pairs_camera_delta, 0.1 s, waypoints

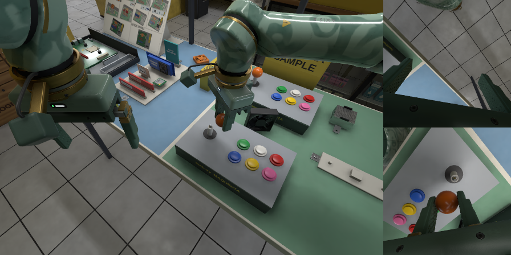R 77 -18 458, 1 63 77, -34 -73 60, 33. L -159 22 320, 0 63 78, -100 0 0, 110. Base. Camera 464, 0 -63 -77

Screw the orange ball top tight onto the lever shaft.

R: position x=-26 y=-5 z=+8 rotation rx=+0.8 ry=-0.5 rz=+0.6 grip=-8 | L: position x=+0 y=+0 z=+0 rotation rx=+0.0 ry=+0.1 rz=+0.0 | base forward=+0 left=+0 turn_left=+0.0
